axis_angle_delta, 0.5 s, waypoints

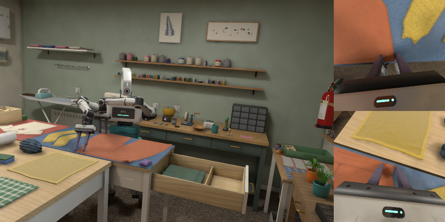R 750 -161 165, 59 -3 -80, -12 -99 -5, 46. L 299 -135 161, 1 5 -100, -25 -97 -5, 47. Base. Camera 2230 399 724, -99 0 -17, -2 100 8

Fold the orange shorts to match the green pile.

right position: 0.0 0.1 -0.2; rotation: -0.29 0.95 0.11 0.4; gripper: 4.0
left position: 0.1 0.0 -0.1; rotation: -0.03 0.98 0.19 0.1; gripper: 4.0
base: 0.0 0.0 0.0
